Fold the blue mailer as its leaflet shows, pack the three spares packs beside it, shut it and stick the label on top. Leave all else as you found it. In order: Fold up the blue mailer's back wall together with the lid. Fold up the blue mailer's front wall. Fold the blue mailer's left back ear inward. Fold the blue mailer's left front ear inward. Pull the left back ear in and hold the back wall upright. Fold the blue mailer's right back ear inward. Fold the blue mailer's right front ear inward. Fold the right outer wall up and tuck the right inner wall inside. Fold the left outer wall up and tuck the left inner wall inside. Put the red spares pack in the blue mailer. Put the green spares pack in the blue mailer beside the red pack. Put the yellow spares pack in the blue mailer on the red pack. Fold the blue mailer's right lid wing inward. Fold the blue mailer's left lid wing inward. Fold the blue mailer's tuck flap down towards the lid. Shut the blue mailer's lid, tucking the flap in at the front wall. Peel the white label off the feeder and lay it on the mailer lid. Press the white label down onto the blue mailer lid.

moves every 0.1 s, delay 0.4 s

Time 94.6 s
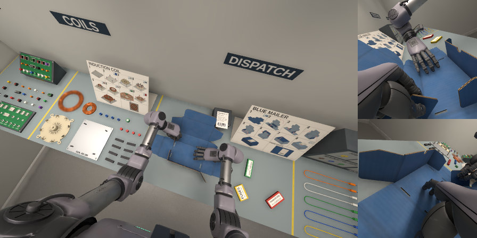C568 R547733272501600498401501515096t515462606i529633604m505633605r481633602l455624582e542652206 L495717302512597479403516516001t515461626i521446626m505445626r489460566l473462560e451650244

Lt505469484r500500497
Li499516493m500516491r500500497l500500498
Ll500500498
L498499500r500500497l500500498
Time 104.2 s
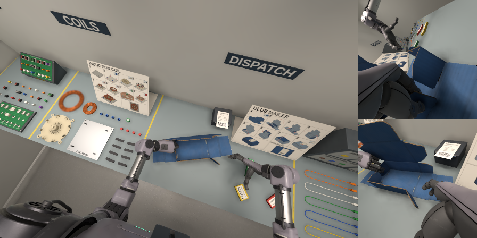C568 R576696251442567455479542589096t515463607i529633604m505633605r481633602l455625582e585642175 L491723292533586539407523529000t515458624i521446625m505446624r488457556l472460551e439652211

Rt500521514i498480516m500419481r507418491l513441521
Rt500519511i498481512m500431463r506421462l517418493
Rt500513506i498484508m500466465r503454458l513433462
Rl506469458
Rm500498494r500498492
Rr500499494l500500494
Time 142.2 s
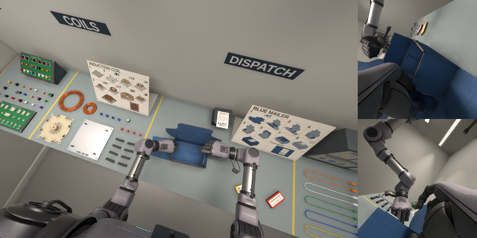C568 R532693279432572516431430518029t515516608i524576609m505544574r489540566l473538559e559652197 L491723292533586539407523529000t514457623i521445626m505445625r488457556l472460551e439652211

R502502500t500499500i500501501
R504504500500500501500t500495504i500505505
R505505499t500490510i500505508
R506505499500500502500t500484515i500509512
R506505499t501487513i501508511
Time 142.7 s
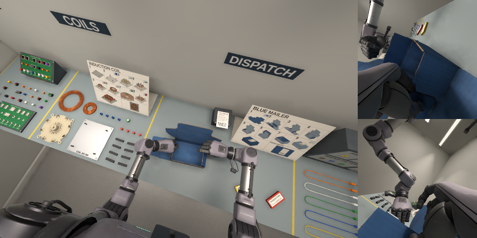C568 R532693279432572516431430518029t515516608i524577609m505544574r489540566l473538559e558652198 L491723292533586539407523529000t514457623i521445626m505445625r488457556l472460551e439652211

R505504499501500501500t501494507
R504505499501500501500i500503503
R505505499500500502500t501503501
R505505499500500502500t501503500
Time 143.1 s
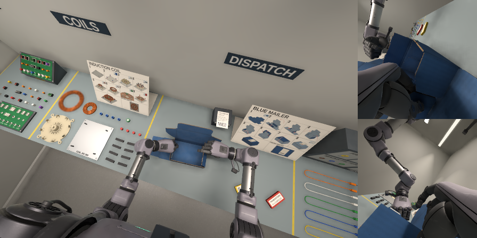C568 R534695279431570516432429518046t515503621i524585621m505544574r489540566l473538559e561651199 L491723292533586539407523529000t514457623i521445626m505445625r488457556l472460551e439652211

R504505499
R500503500t500502499
R496502501
R493502502
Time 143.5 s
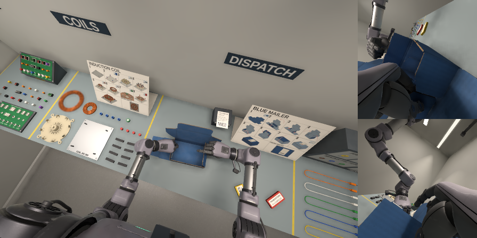C568 R536697278429569517434427518050t516502626i524590625m505544574r489540566l473538559e563651200 L491723292533586539407523529000t514457623i521445626m505445625r488457556l472460551e439652211

R493502502t499501499 Lt505472485
R492503501
R491504501
R490505502t499502500
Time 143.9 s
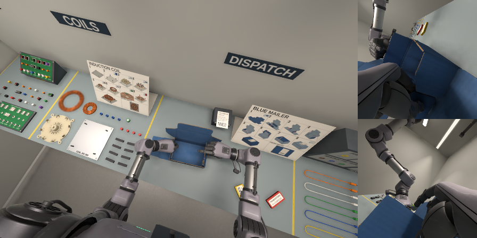C568 R536698279429569517434427518049t516503625i524590625m505544574r489540566l473538559e562651201 L491723292533586539407523529000t514457623i521445626m505445625r488457556l472460551e439652211

R490505502501501502500
Rt498503500
Rt498503501
Rt499503501
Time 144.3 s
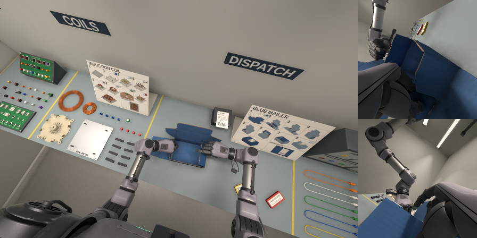C568 R534699279430569516433428518050t516502624i524590625m505544574r489540566l473538559e560651201 L491723292533586539407523529000t514457623i521445626m505445625r488457556l472460551e439652211

Rt499503501
hold
R497502500
R494506501
